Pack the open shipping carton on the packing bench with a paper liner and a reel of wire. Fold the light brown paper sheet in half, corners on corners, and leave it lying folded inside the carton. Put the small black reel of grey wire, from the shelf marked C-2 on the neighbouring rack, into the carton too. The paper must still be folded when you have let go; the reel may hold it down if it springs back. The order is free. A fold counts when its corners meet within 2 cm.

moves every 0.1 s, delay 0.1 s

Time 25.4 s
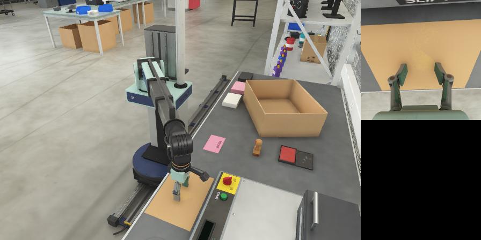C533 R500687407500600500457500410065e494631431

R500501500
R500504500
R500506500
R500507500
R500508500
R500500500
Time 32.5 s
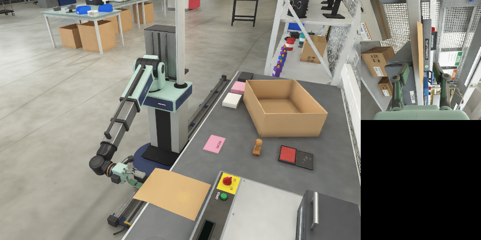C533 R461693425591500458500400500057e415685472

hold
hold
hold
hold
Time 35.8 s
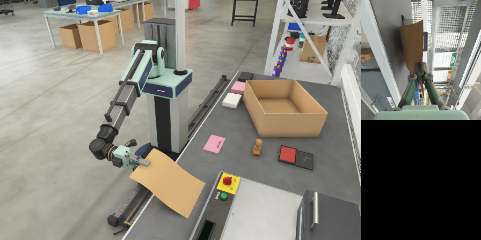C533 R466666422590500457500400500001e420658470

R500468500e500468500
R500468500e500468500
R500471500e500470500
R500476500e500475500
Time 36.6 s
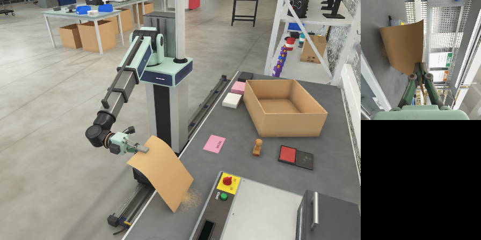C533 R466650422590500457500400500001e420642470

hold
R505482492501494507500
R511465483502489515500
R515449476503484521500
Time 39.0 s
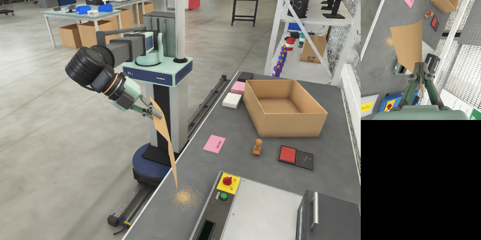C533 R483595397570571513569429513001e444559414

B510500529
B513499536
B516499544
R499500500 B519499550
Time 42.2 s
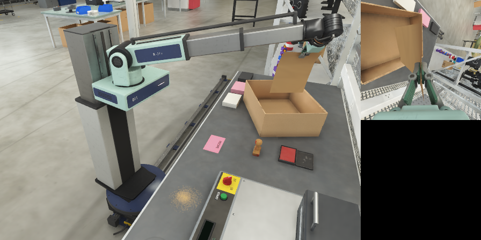C533 R644595530499571571500429571001e620559495

hold
hold
hold
hold
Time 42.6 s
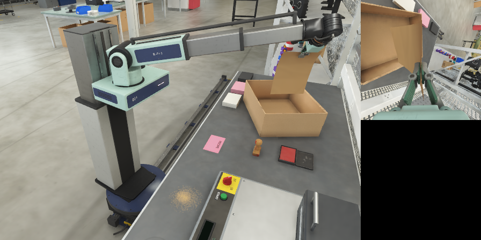C533 R644595530499571571500429571001e621559495

hold
hold
hold
hold
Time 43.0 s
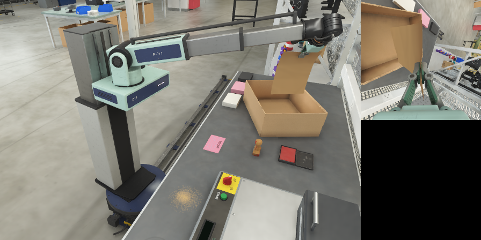C533 R644595530499571571500429571001e621559495

hold
hold
R499520489498500500500
R498541477495500500500
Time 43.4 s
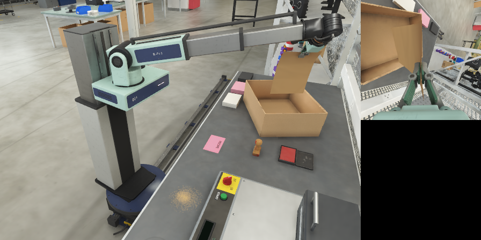C533 R644595530499571571500429571001e621559495

R498559467494500500500
R498565463493501500500
R497565465492501500500
R497562470492501500500
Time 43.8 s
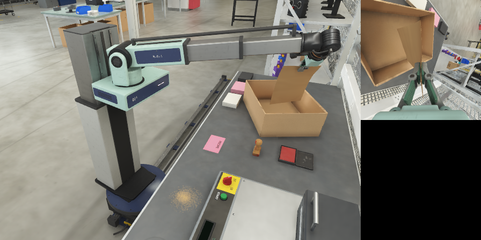C533 R644611521500574567500433574001e620570490

R498553489494500500500
R499540511
R499528531
R499519542
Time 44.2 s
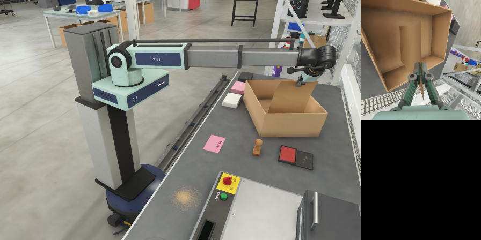C533 R643627518500578562500438578001e619583487

R499514547
R500511550
R500510551501500500500
R500510551502500500500
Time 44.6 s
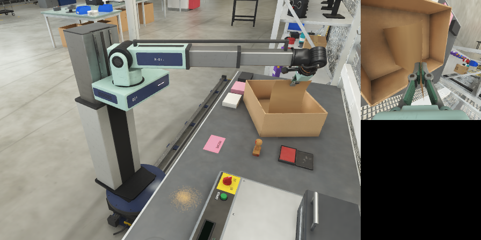C533 R643632532500579562500438579001e619588500

R500511550504500500500
R500512550506500500500
R500514550508500500500
R500514548509500499500
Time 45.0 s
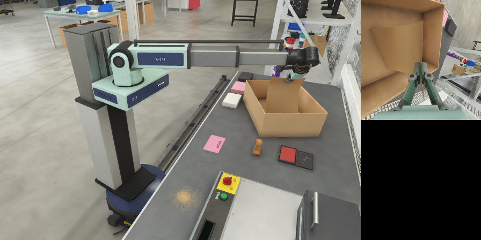C533 R643636548499576565500435576001e618592512

R500510534508501499500
R500506520
hold
R500501502501500500500
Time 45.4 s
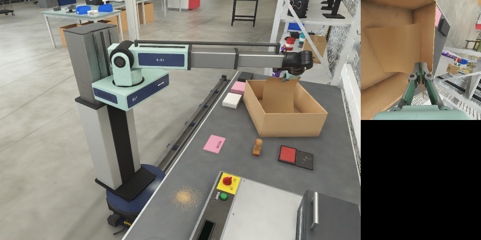C533 R643639558501571571500429571001e618598520

hold
hold
R500505488506499500500
R500511477512499500500
R500519467516499500500
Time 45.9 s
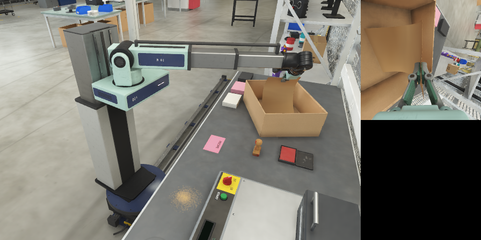C533 R643639558500570571500429570001e618599520

R500524465515500500500
R500530470
R500535476503500500500
R500541484497500500500
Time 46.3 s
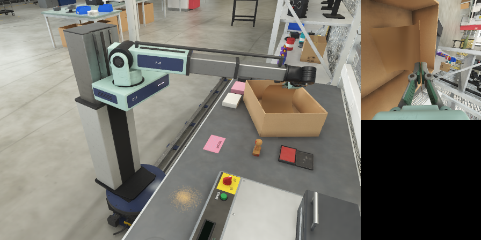C533 R643645548500558581500419558001e618610506

R500544492493500500500
R500546499490500500500
R500546506488500500500
R500546511488500500500
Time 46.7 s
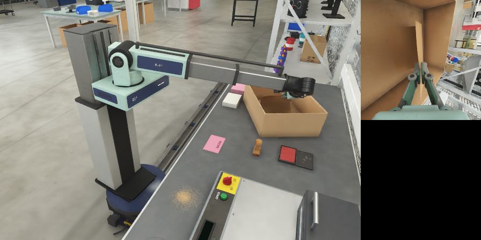C533 R643658544500562579500421562001e619620504

R500545516490500500500
R500544518
R500541519
R500530514
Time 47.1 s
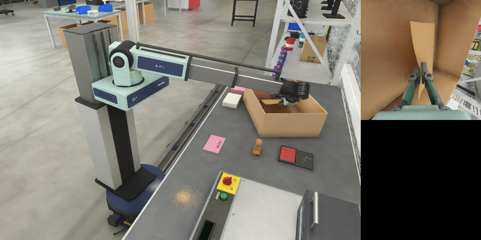C533 R643672548500570572500428570001e619628511

R500517509
hold
hold
hold
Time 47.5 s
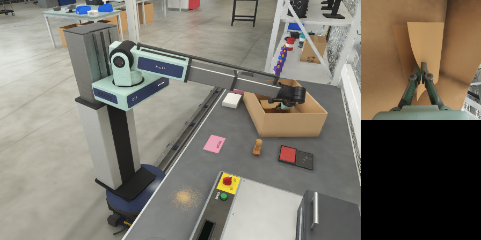C533 R643680552500571571500429571001e619635515

hold
R500508500498500500500
R500515500494500500510
R500514499488500500504
R500507497482500500510
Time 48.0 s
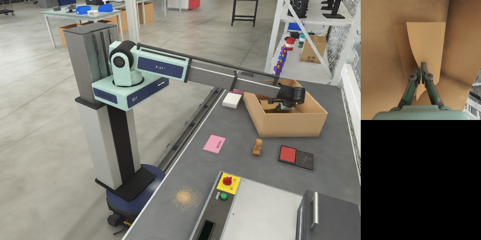C533 R643682552500572570500430572001e619636515

R500500496477500500500
R500497496475500500511
R500498496475500500500
R500499497476500500506
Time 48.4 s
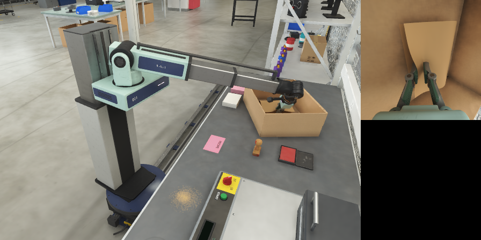C533 R643683551500585553500447585020e619630523

R500500497477500500500
R500502497477500500506
R500503498478500500500
R500504498478500500505
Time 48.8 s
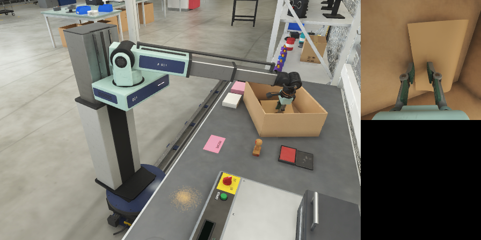C533 R643683550500595531500469595032e618625533

R500505498478500500500
R500505498477500500506
R500505499476500500500
R500503499475500500505
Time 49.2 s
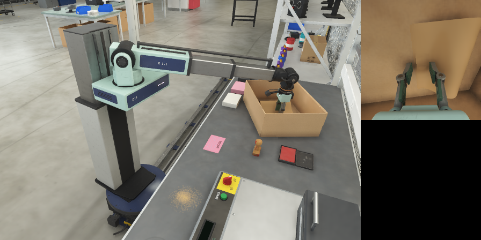C533 R643685549499600508500492600043e619624544

R500500500476500500500
R500497500476500499500
R500496502477500500500
R500496502477500500504
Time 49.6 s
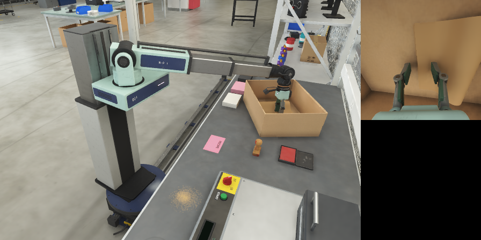C533 R643685549500598482500518598048e619625557

R500496503478500500500
R500496503478500500500
R500496504478500500500
R500497503478500500504
